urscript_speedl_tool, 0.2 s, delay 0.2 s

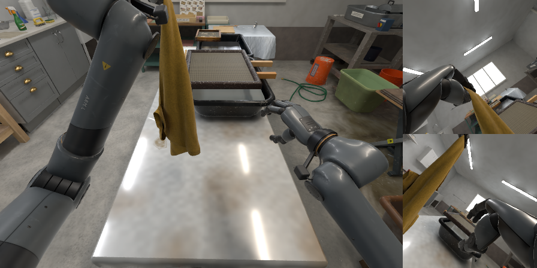R 200 337 411, -26 70 66, -26 -71 65, 57, tips 17 10 124, 27 83 125, 6 84 125, -16 83 121. L -83 47 509, 21 53 82, -12 85 -52, 0, tips 16 -46 123, 24 -56 126, 6 -45 124, -13 -47 121. Base. Head 0 42. Camera 1422, 0 67 74, 100 0 0

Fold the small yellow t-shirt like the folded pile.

speedl(in_tool([0.000, 0.000, 0.000, 0.00, 0.00, 0.00]), a=5) # right
rq_move(103) # right
set_thumb([0.000, 0.000, 0.000]) # right
set_index([0.000, 0.000, 0.000]) # right
set_middle([0.000, 0.000, 0.000]) # right
set_ring([0.000, 0.000, 0.000]) # right
speedl(in_tool([0.000, 0.000, 0.000, 0.00, 0.00, 0.00]), a=5) # left
rq_move(255) # left
set_thumb([0.000, 0.000, 0.000]) # left
set_index([0.000, 0.000, 0.000]) # left
set_middle([0.000, 0.000, 0.000]) # left
set_ring([0.000, 0.000, 0.000]) # left
set_base([0.000, 0.000, 0.00])
set_head([0.00, 0.00])
